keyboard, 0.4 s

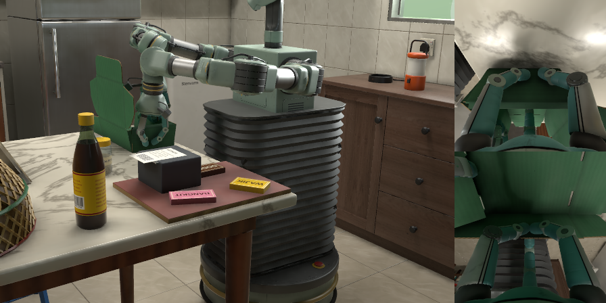R -231 391 1741, 0 100 0, -8 0 100, 5, tips 0 -10 143, 8 3 141, -12 5 142. L -223 420 1577, -9 99 12, -43 8 -90, 46, tips 0 23 145, 10 -3 145, -50 -31 146. Base. Camera 453, 1 27 96, 100 -2 0

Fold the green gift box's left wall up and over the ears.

R> a11 r39 w15 e8 l5 z56 thumb 0 -33 4 index 29 18 5 middle -29 19 5 L> x15
